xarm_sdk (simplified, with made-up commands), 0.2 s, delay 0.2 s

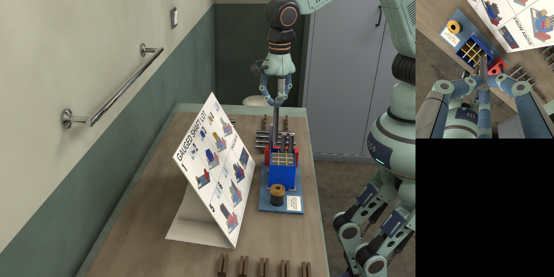R 492 83 291, 0 1 -100, -8 -100 -1, 9, tips 0 -13 146, 10 5 146, -12 7 146. Base. Camera 873 1107 750, -15 -87 -47, -98 18 -3
arm.set_servo_cartesian([491.8, 83.1, 291.2, -179.6, -0.2, -4.4])
arm.set_gripper_position(57)
arm.move_thumb(0.0, -12.7, 145.5)
arm.move_index(10.0, 5.4, 146.4)
arm.move_middle(-12.3, 6.8, 146.3)
base.move(0.0, 0.0, 0.0)

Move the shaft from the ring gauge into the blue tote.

arm.set_servo_cartesian([482.1, 69.4, 275.4, -180.0, -0.1, -4.3])
arm.set_gripper_position(67)
arm.move_thumb(0.0, 5.8, 133.9)
arm.move_index(-17.0, -7.6, 126.4)
arm.move_middle(14.5, -7.4, 127.3)
base.move(0.2, 0.2, 0.0)
